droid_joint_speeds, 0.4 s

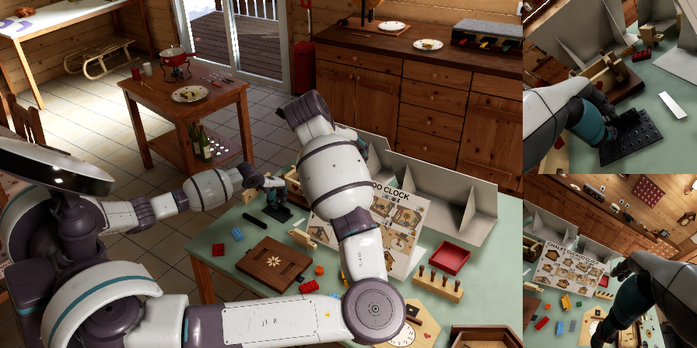R joints 96 37 -55 108 61 -105 56, 683 -117 567, 0 0 -100, 100 0 0, 119, tips 21 -14 152, 30 130 154, 6 130 155. L joints 49 35 -31 67 30 -53 24, 858 425 31, 6 0 -100, -98 -16 -6, 10, tips 21 -42 153, 34 -72 155, 9 -73 154. Torso joints 552. Base. Camera -38 -861 1295, 44 69 -58, 80 -59 -9

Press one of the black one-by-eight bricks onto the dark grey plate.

[0.00, 0.00, 0.00, 0.00, 0.00, 0.00, 0.00, 0.00, 0.000, 0.000, 0.000, 0.000, 0.000, 0.000, 0.000, 0.000, 0.000, 0.00, 0.00, 0.00, 0.01, 0.00, -0.01, 0.00, 0.98, -0.008, 0.048, 0.016, 0.005, -0.029, 0.010, 0.002, -0.023, 0.010, 0.000, 0.000, 0.000, 0.000]
